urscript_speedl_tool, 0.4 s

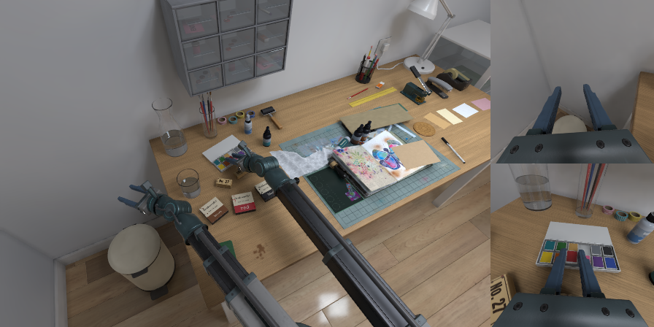R -67 816 689, -56 54 63, 75 -1 67, 23. L -415 752 476, -86 28 43, 45 1 89, 44. Camera 845, -1 78 63, 100 1 0

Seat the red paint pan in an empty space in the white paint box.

speedl(in_tool([-0.008, 0.000, 0.005, 0.00, -0.04, 0.00]), a=5) # right
rq_move(134) # right
speedl(in_tool([0.000, 0.000, 0.000, 0.00, 0.00, 0.00]), a=5) # left
rq_move(115) # left
